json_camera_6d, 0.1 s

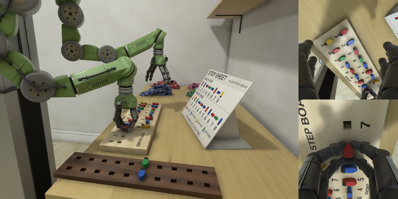R -99 118 810, -2 96 27, -99 -6 16, 5, tips 18 -10 146, 18 11 146, -18 11 147, -18 -10 146. L 51 -114 1126, -1 96 26, 74 19 -65, 126, tips 18 74 147, 18 -74 147, -18 -74 147, -18 74 147. Base. Camera 379, 1 -96 -27
{"right": {"position": [-0.099, 0.118, 0.810], "rotation": [-0.166, 0.262, -0.951, -0.986, -0.059, 0.156], "gripper": 0.005, "thumb": [0.018, -0.010, 0.146], "index": [0.018, 0.011, 0.146], "middle": [-0.018, 0.011, 0.147], "ring": [-0.018, -0.010, 0.146]}, "left": {"position": [0.051, -0.114, 1.126], "rotation": [0.677, -0.187, 0.712, 0.736, 0.187, -0.651], "gripper": 0.126, "thumb": [0.018, 0.074, 0.147], "index": [0.018, -0.074, 0.147], "middle": [-0.018, -0.074, 0.147], "ring": [-0.018, 0.074, 0.147]}, "base": [0.000, 0.000, 0.000]}

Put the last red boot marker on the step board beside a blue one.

{"right": {"position": [-0.100, 0.124, 0.812], "rotation": [-0.166, 0.262, -0.951, -0.986, -0.059, 0.156], "gripper": 0.000, "thumb": [0.018, 0.001, 0.142], "index": [0.018, -0.005, 0.140], "middle": [-0.018, -0.006, 0.139], "ring": [-0.018, 0.007, 0.139]}, "left": {"position": [0.051, -0.114, 1.125], "rotation": [0.677, -0.188, 0.712, 0.736, 0.187, -0.651], "gripper": 0.126, "thumb": [0.018, 0.074, 0.147], "index": [0.018, -0.074, 0.147], "middle": [-0.018, -0.074, 0.147], "ring": [-0.018, 0.074, 0.147]}, "base": [0.000, 0.000, 0.000]}
